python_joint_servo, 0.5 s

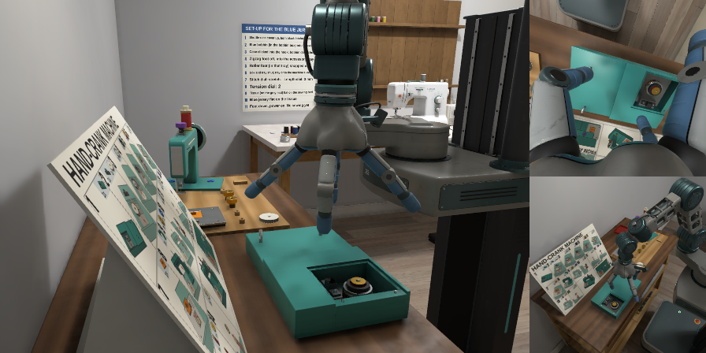R joints 24 -85 22 106 2 53 -1, 400 261 114, 1 -1 -100, 48 88 0, 108, tips 0 -64 157, 124 0 138, 0 64 158, -124 0 138. Torso joints 579. Base. Camera 657 812 324, -26 -93 -26, -96 27 0
arm.servo_j([0.418, -1.484, 0.378, 1.846, 0.026, 0.919, -0.023])
arm.gripper.move(0.108)
arm.move_thumb(0.000, -0.064, 0.157)
arm.move_index(0.124, 0.000, 0.138)
arm.move_middle(0.000, 0.064, 0.158)
arm.move_ring(-0.124, 0.000, 0.138)
torso.move(0.579)
base.move(0.000, 0.000, 0.000)

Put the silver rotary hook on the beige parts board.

arm.servo_j([0.261, -1.415, 0.570, 1.605, 0.000, 0.967, 0.361])
arm.move_thumb(0.000, -0.063, 0.157)
arm.move_middle(0.000, 0.065, 0.158)
